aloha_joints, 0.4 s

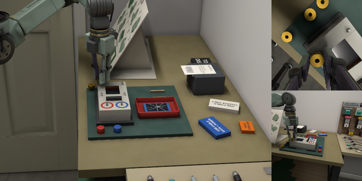R joints -21 111 72 118 63 95 -126, 506 -269 99, 0 0 -100, 41 -91 0, 23. Torso joints 542. Camera -84 -1502 767, 45 76 -47, 87 -50 2
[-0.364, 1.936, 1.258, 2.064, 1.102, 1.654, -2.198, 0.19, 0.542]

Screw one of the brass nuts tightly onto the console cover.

[-0.323, 1.824, 1.202, 2.064, 1.166, 1.760, -1.378, 0.00, 0.543]
